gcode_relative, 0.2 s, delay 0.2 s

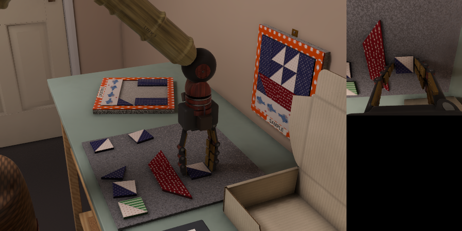R 629 -93 32, 1 -1 -100, 100 5 1, 66. Base. Camera 271 -937 653, 29 84 -46, 95 -32 0

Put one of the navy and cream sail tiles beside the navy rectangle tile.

G91 G1 X0.0 Y0.0 Z0.0 A0.0 B0.0 C0.0 S49.6
